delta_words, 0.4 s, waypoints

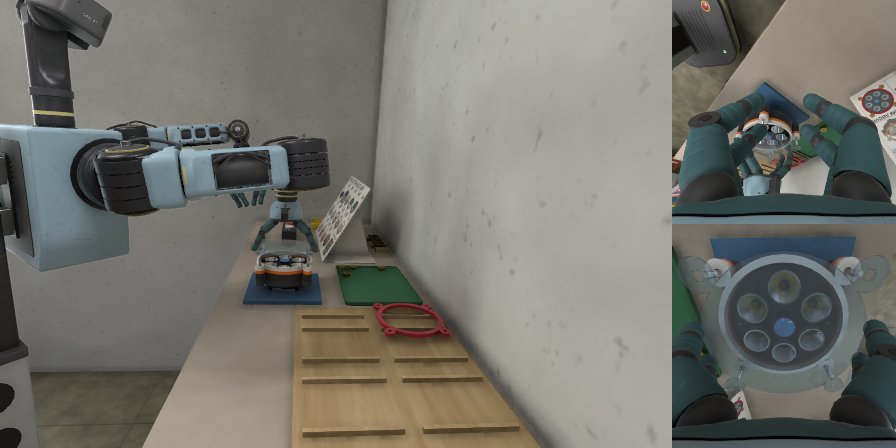R -124 300 971, 0 100 0, -100 0 -9, 112, tips 19 -81 122, 19 80 122, -19 80 122, -19 -80 122. L -261 210 1155, 19 97 -16, 66 0 75, 36, tips 18 26 130, 19 -26 131, -19 -26 131, -19 26 131. Base. Camera 422, 1 23 97, 100 -5 0

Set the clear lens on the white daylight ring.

R right 2 down 3 near 3 tipaway 1 ccw 1t500502501i500497502m500495503r500506503 L right 0 close 1t500499500i500500500m500500500r500500500 B500500500
